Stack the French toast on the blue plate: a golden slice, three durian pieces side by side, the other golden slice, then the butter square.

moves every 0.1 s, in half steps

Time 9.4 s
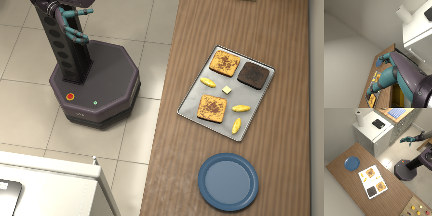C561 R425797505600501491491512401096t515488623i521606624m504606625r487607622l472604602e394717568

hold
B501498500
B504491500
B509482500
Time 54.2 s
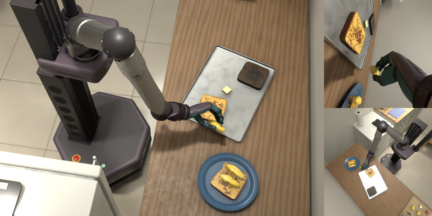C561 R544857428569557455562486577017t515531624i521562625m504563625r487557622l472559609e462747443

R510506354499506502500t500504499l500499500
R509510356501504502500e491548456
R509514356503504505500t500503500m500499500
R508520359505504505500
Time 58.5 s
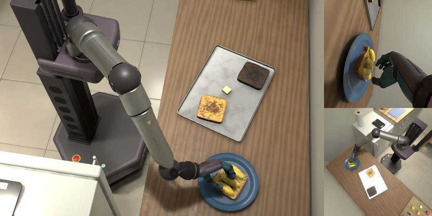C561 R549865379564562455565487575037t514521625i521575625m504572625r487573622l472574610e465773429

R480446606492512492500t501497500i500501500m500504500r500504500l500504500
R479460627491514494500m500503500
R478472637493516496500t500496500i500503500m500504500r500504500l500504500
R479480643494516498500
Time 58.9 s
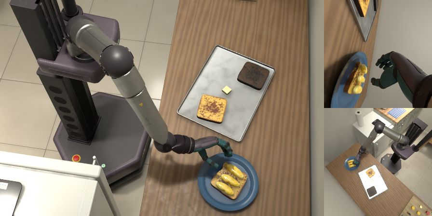C561 R547858399563557447570488570043t515518625i521576625m504577625r487577622l472579610e460757434

R478486645496516501500t500495500i500504500m500504500r500504500l500504500
R478490647496516501500
R478494645497516503500t500496500i500504500m500504500r500504500l500504500
R476498645497516503500
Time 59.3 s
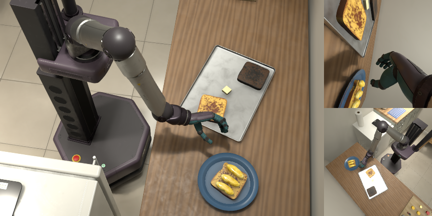C561 R543857422558556441576489564052t515513625i521580625m504581625r487581622l472583610e462747444

R477502643499516504500t500496500i500504500m500504500r500504500l500504499
R477506643500516506500
R477512641502516507500t500496500i500504500m500504500r500504500l501502500
R478518639502516507500
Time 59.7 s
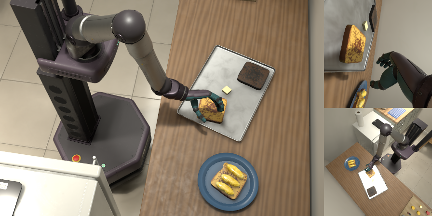C561 R540858445550558436582491557061t515509625i521585625m504585625r487585622l473587609e470742456

R478528637504516507500t500496500i500504500m500503500r500504500l501501500e558510571
R478538631504516507500l500501500e563524566
R479544619504514507500t500497500i500503500m500503500r500503500l500502500e563534560
R482544601503512505500e560540553
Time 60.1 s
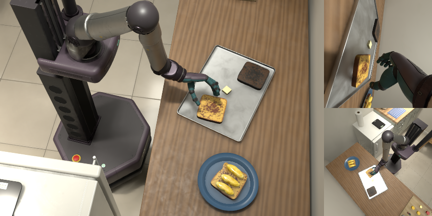C561 R537864466543562434587493550067t515506625i522588625m504588625r487589622l473589609e480745467

R485538579503510505500t500498500l500502499e550538544
R489530559501508502500l500502499e539532533
R492520539501506502500
hold
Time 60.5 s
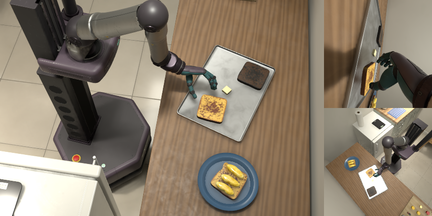C561 R535869476538563433589495546069t515504625i522589625m504589625r487590622l474588610e487750473

R498504508l499504499
hold
hold
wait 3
R497500495
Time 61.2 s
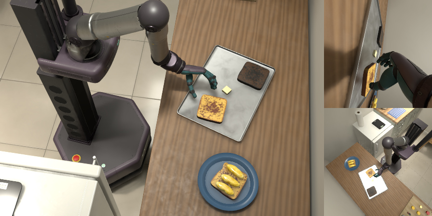C561 R535870477538563433589495545070t515504625i522589625m504589625r487590622l473591608e487751474

hold
hold
hold
hold
R502506492
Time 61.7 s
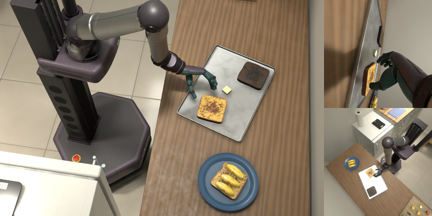C561 R535870476538563433589495545070t515504625i522589625m504589625r487590622l473591608e487751473

R508516484
R512530476
R511538476
R509538482
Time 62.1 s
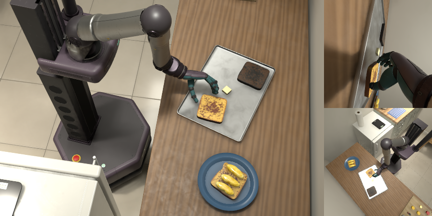C561 R537875473538563433589495545070t515504625i522589625m504589625r487590622l473591608e489755472

R503534488t500504500i499493500m500494500r500495500l500495501
R502522494501500498500t500510500i499487500m500488500r500489500l500488501
Rt500510500i500487500m500488500r500489500l500488500
Rt500510500i500488500m500488500r500488500l500490499
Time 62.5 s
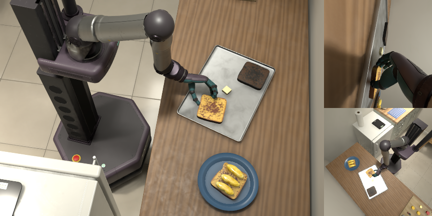C561 R538878472539563433589494545051t514512625i521578625m504578625r487579622l473579609e491759471

R498500499502500499500t501510500i500488500m500488500r500488500l500490500
R496500499502502499500t501510500i500488500m500488500r500487500l500488500
Rt501511500i501488500m500494500r500494500l500495500
R497502497501502498500t500513499i501492499m500494499r500495500l500495500
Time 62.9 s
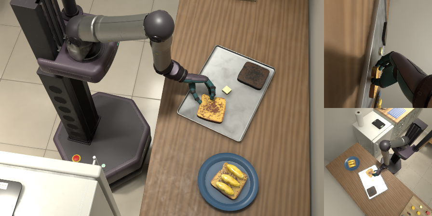C561 R538878472539563433589492545032t515521625i521569627m504566626r487566622l473568609e492760470

R497502497501502498500t500505499i501495499m500497499r500493500l500494500
Rt501508498i500491498m501495499r500492500l500492500
R496502499502502499500t501511497i500489498m501494499r501494499l500494500
R496502499502504499500t501513497i500489497
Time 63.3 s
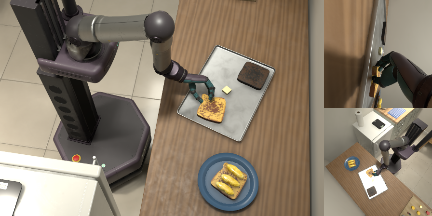C561 R538878472539563433589491544020t515528624i521565626m504561625r488558622l472560609e492760470

R496502499502504499500i500491498r500498500l500498500
R496502499503504497500t501508498i500492498m500497499r500498500l500498500
R496502499503504497500i500492498
R496502499503504497500t501507498i500492498r500498500l500498500
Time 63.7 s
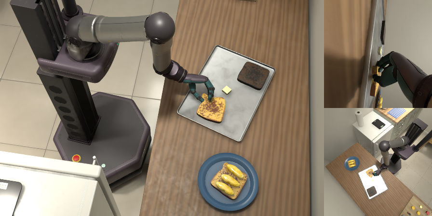C561 R538878472539563433590488542014t515532623i521562625m504559624r488556621l472558609e492761470

R496502499503506495500t501506499m500498500
R496502499503506495500t501505499
R496500499504508493500t501504500i500494499r500499500l500499500
Rt501502500i500495499r500499500l500499500
